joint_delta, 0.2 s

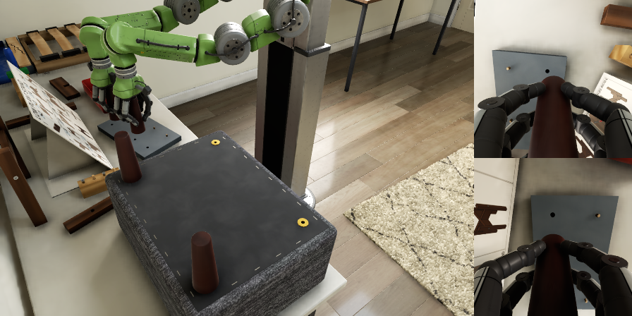R joints -4 -6 68 31 142 114 -50, 538 -167 116, 0 0 -100, -96 -27 0, 16, tips 19 -15 146, 18 16 146, -18 18 146, -18 -18 146. L joints -26 6 48 49 135 128 -2, 514 -13 141, 0 -1 -100, 95 30 0, 17, tips 20 16 145, 18 -16 146, -18 -17 146, -18 18 146. Torso joints 754. Base. Camera 785 931 744, -44 -63 -64, -82 57 0

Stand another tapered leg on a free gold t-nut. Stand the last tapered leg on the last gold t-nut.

R456474541503486528434485t499518492i500473487m500472487r500528487 L551449572529432598538485t499482491i500527487m500528487r500473487 B500500500
